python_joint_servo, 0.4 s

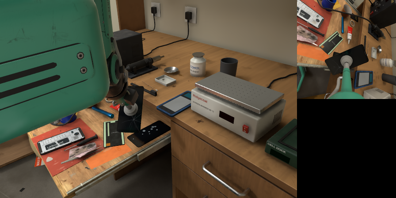R joints -43 56 40 96 0 -51 -70, 369 294 133, 47 44 -77, 75 25 61, 0. Torso joints 856. Camera 50 -249 527, 50 70 -50, 79 -61 -7
arm.servo_j([-0.755, 0.969, 0.693, 1.676, -0.006, -0.892, -1.225])
arm.gripper.move(0.000)
torso.move(0.856)

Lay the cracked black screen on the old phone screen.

arm.servo_j([-0.915, 1.189, 0.412, 1.377, -0.128, -0.074, -1.164])
